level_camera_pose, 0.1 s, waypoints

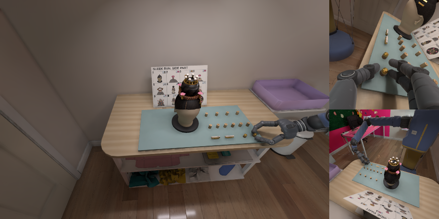R 540 619 478, -84 52 12, -10 -38 92, 20, tips 0 -22 176, 15 21 178, -15 21 178. Base. Camera 657, 0 66 75, 100 1 0
R635655369416552512490462592020t500500500i500500500m500500500 B500500500

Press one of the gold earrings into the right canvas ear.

R635655370416553513490462592020t500499501i500499500
